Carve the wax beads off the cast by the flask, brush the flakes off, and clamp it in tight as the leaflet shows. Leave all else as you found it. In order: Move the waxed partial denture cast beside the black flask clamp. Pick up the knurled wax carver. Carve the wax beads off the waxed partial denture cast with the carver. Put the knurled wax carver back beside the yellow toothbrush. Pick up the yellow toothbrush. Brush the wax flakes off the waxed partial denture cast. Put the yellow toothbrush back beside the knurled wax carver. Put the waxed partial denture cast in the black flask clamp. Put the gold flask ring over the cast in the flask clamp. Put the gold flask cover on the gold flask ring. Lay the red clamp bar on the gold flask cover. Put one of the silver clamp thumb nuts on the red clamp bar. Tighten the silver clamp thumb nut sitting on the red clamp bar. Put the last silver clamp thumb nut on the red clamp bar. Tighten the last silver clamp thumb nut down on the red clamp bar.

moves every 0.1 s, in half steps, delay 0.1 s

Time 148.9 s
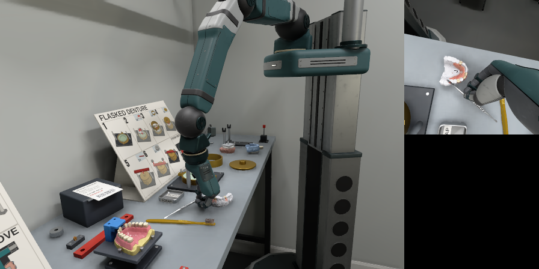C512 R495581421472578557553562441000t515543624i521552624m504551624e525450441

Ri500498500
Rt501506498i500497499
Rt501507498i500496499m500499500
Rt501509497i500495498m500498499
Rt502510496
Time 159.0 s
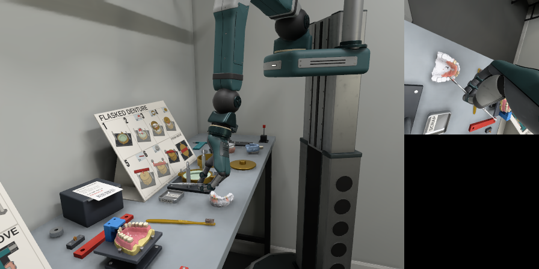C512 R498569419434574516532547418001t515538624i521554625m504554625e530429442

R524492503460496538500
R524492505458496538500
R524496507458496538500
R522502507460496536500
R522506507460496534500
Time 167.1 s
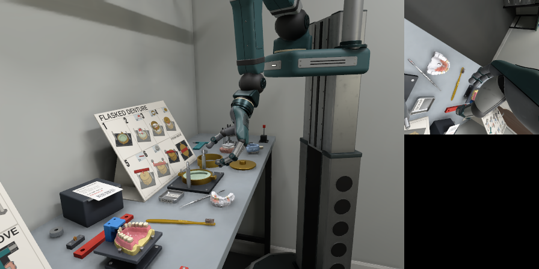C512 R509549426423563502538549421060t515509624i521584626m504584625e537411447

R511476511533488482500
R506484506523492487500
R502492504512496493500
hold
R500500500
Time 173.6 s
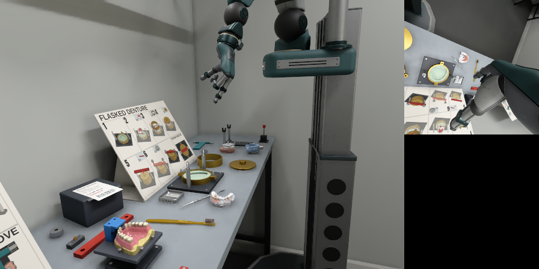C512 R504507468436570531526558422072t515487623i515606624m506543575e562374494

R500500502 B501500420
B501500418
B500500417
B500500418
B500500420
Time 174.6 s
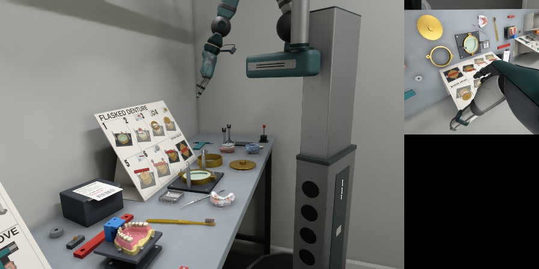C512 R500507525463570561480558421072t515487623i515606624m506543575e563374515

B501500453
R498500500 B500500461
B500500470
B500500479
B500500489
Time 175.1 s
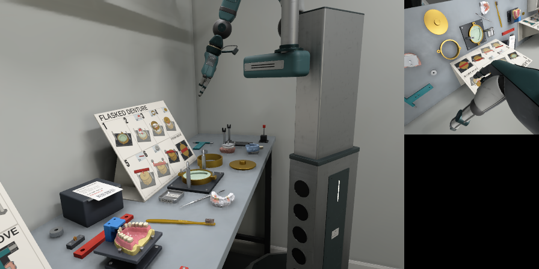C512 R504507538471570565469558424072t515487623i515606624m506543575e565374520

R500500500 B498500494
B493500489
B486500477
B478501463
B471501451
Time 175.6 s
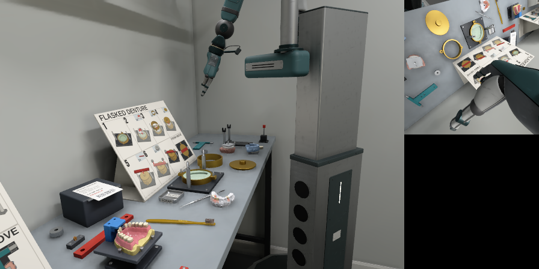C512 R509507540476570567464558427072t515487623i515606624m506543575e569374518

R502500500 B465502442
B461502434
B457503428
B455503424
B454503422
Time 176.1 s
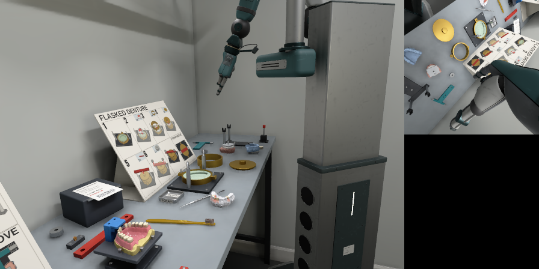C512 R530507542494570571447558438072t515487623i515606624m506543575e582374506

B454503424
R500500502 B456503427
B460503432
B464503439
R500500502 B469502450
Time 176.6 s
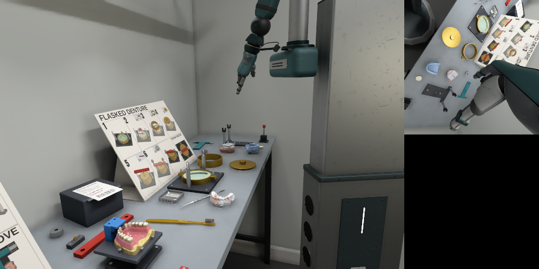C512 R552507538513570570432558454072t515487623i515606624m506543575e593374489

B476501461
B483501473
B490501483
R500502502 B495501494
B493501498
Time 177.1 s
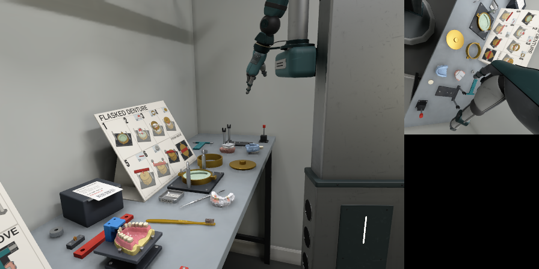C512 R559507535519570569428558461072t515487623i515606624m506543575e595374483

R498500500 B484501497
B473501494
B464501494
B456501494
B449501492
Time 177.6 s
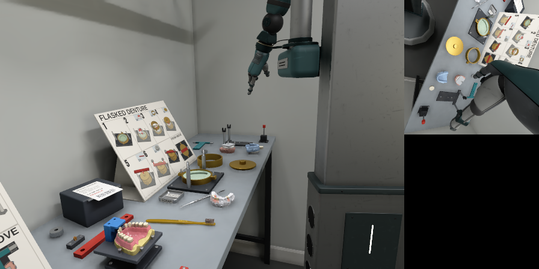C512 R560507521521570568427557462072t515487623i515606624m506543575e594374468

B443501490
B438501489
B434501488
B431501487
B430501487
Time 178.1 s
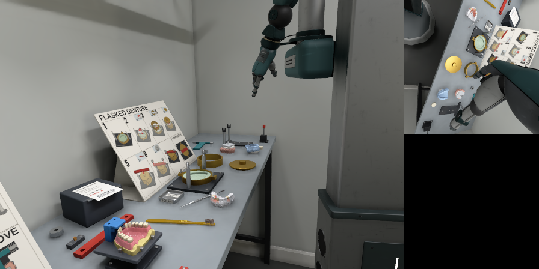C512 R558507491524570567425557466072t515487623i515606624m506543575e590374436

B430501487
B431501487
B434501487
B439500488
B444500489
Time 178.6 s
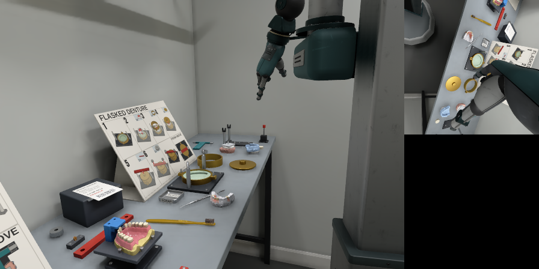C512 R555507457528570566424558470072t515487623i515606624m506543575e584374401

B450500490
R502500502 B458500490
B466500493
B475500494
B484500497
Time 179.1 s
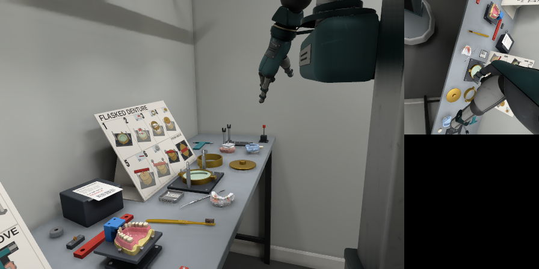C512 R553507438530570565423558473072t515487623i515606624m506543575e580374381

hold
hold
hold
hold
hold
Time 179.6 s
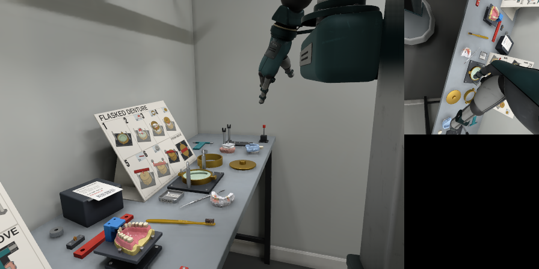C512 R552507437530570565423557473072t515487623i515606624m506543575e579374379

hold
hold
hold
hold
hold
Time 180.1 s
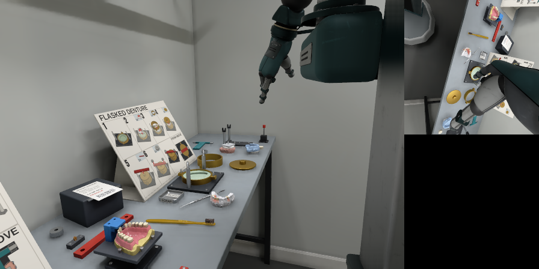C512 R553507437530570565423558473072t515487623i515606624m506543575e579374379

hold
hold
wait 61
B491500500
B477500500
B463500500
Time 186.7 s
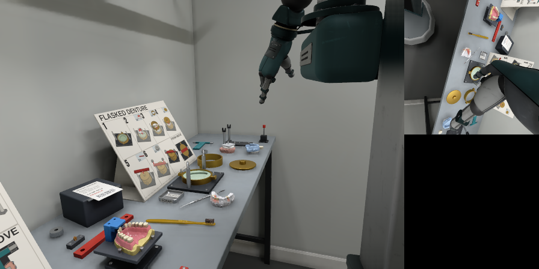C512 R552507436530571564423557473072t515487623i515606624m506543575e578374375

B459500500
B464500499
B479500499
hold
hold
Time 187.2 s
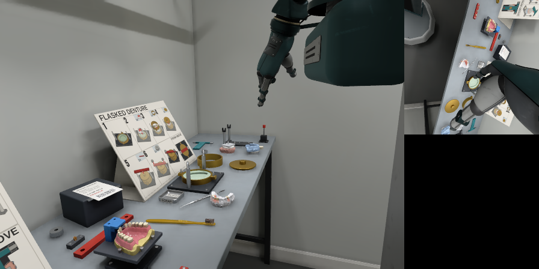C512 R547507418530570565423558473072t515487623i515606624m506543575e574374361

hold
hold
hold
hold
hold
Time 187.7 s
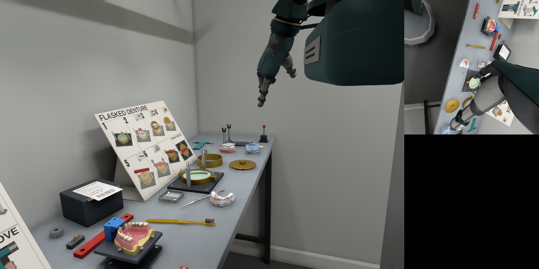C512 R547507419530570565423558473072t515487623i515606624m506543575e574374362

hold
hold
hold
R500502500
R500508500e500508500
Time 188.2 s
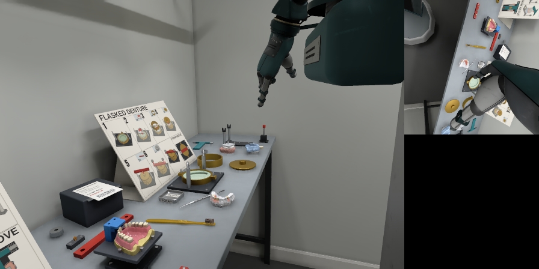C512 R548507419530570564423558473072t515487623i515606624m506543575e574374362

R500520500e500520498
R500532500e502534498
R500542500e500542500
R502550500e496546506
R502552500e493546510
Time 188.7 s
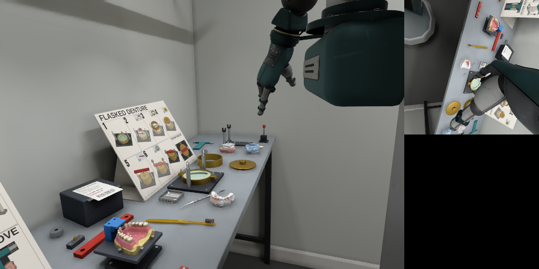C512 R547515419530570564423557473072t515487623i515606624m506543575e574383363

R500546500e496544506
R500542500e498542502
R500538500e502540498
R500540500e500540498
R500542500e500542500
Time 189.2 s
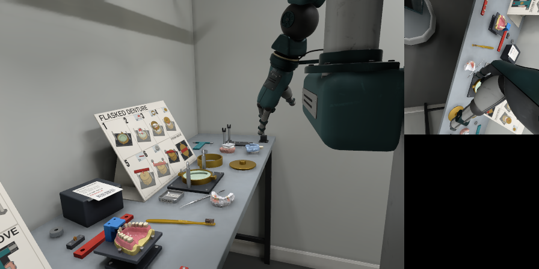C512 R548527420530570564423558473072t515487623i515606624m506543575e573394364

R500542500e500542500
R500542500e500542500
R500542500e500542500
R500540500e502542498
R500540500e502542496
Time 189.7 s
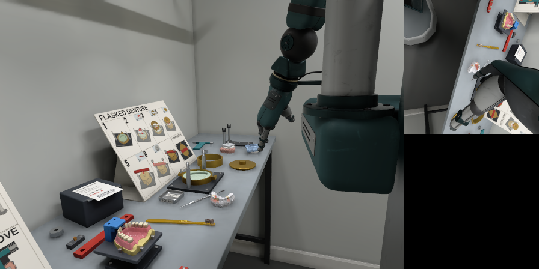C512 R548539420530570564423558473072t515487623i515606624m506543575e573406364

R500542498e500542498
R500540498e500542498
R500540500e500540498
R500534500e504538492
R500524500e509532488
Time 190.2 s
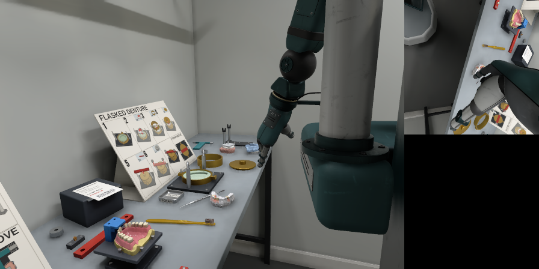C512 R548550419530570564423558473072t515487623i515606624m506543575e574417363

R500512500e504516492
hold
hold
hold
hold
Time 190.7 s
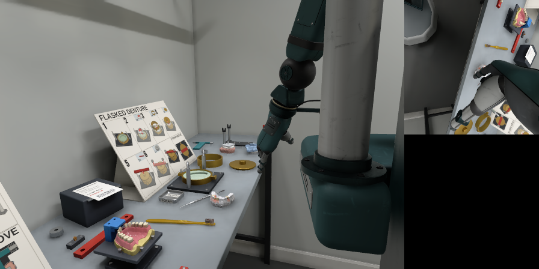C512 R547552419530570564423558473072t515487623i515606624m506543575e574419362

hold
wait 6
R492502502496492496500t500512502i500483501
R484504503495484490500i500482499
R474506504491478485500t500513501i500486495
R468506504489472483500t500509496i501487483
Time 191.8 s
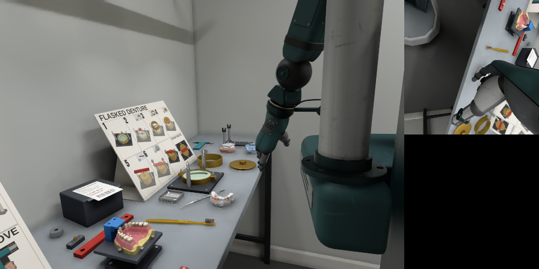C512 R545553420528571565428560465053t515498625i515589624m506543575e572420364

R464506506487468481500t500509491i501489485
R462506506487468481500t500511484i501490490
R462506506485468481500t501510485i501491497
R464506506485468483500t501511491i501488500
R463508508485468483500t501511496i501495500
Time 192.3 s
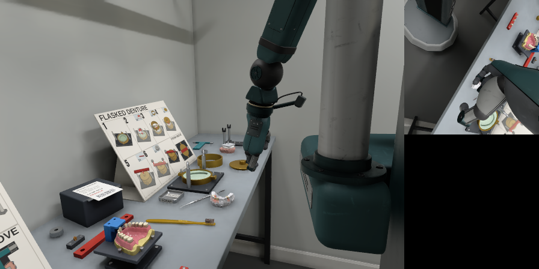C512 R535554422522575563453564440027t516516608i517571607m506543575e565424369

R461508508485468483500t501511499i501495500
R461506508485468485500t501509499
R461506508485468485500t501504500i500499500
R461506508483468485500t500499499i501494498m500500498
R461508508483468485500t500499500i500499500m500501500
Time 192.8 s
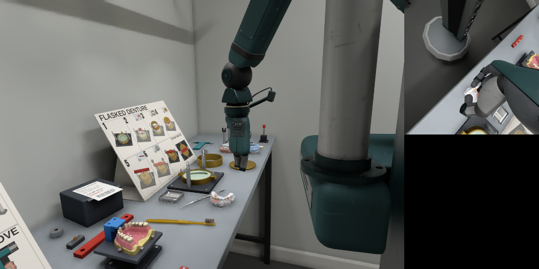C512 R525556423515581557483559421010t518529606i518564608m506543574e555430376

R461508508483468487500i500499500m500501500
R461506510481468487500t501509497i501493497m500500498
R461506510481468487500t500503500i499501500m500499500
R461508510479470489500i499503501m500500501
R461508510479470489500
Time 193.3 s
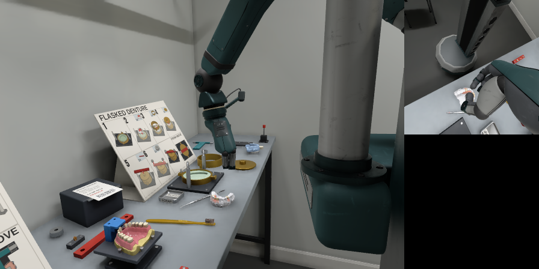C512 R514559425510589545515543411005t518532605i518560606m506543573e545440382

R459506510479470489500m500500501
R459506510477470491500t500499500
R457508510477470491500
R457508510475472491500
R459510510475472491500
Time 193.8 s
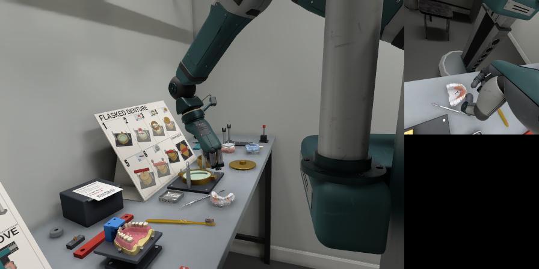C512 R503561427509596528544521412008t517530606i518563607m506543575e535455388

R457516512474472493500
R459528510474476493500
R472558506482484495500
R486584503492492500500
R496578500
